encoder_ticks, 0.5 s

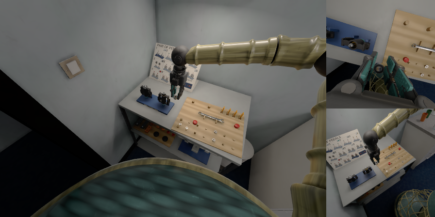R joints 108 21 73 105 104 76 -85, 662 72 188, -1 -1 -100, -27 -96 1, 28. Torso joints 660. Camera 125 19 684, 62 16 -76, 25 -97 0
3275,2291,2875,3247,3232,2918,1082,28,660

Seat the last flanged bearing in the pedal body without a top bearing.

3263,2187,2894,3101,3258,2937,1044,17,660
